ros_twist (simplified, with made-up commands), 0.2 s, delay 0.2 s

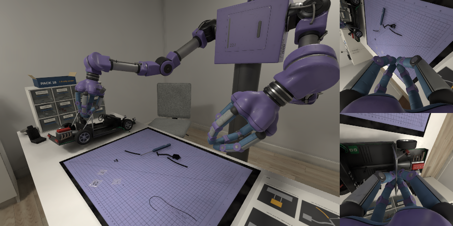R 778 -548 147, 33 -7 -94, 71 -64 29, 0, tips 0 -9 179, 8 -2 179, -1 7 180, -9 1 180. L 679 119 167, 20 -64 -74, -84 28 -47, 9, tips 0 14 179, 13 0 179, 0 -14 179, -14 0 179. Camera 1080 288 390, -72 -62 -31, -65 76 -3

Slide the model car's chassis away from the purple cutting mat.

right_twist: {linear: {x: 0.000, y: -0.032, z: -0.002}, angular: {x: 0.01, y: -0.03, z: -0.18}}
right_gripper: {position: 0.000}
right_thumb: {thumb_x: 0.000, thumb_y: 0.000, thumb_z: 0.000}
right_index: {index_x: 0.000, index_y: 0.000, index_z: 0.000}
right_middle: {middle_x: 0.000, middle_y: 0.000, middle_z: 0.000}
right_ring: {ring_x: 0.000, ring_y: 0.000, ring_z: 0.000}
left_twist: {linear: {x: 0.000, y: 0.000, z: 0.000}, angular: {x: 0.00, y: 0.00, z: 0.00}}
left_gripper: {position: 0.008}
left_thumb: {thumb_x: 0.000, thumb_y: 0.000, thumb_z: 0.000}
left_index: {index_x: 0.000, index_y: 0.000, index_z: 0.000}
left_middle: {middle_x: 0.000, middle_y: 0.000, middle_z: 0.000}
left_ring: {ring_x: 0.000, ring_y: 0.000, ring_z: 0.000}
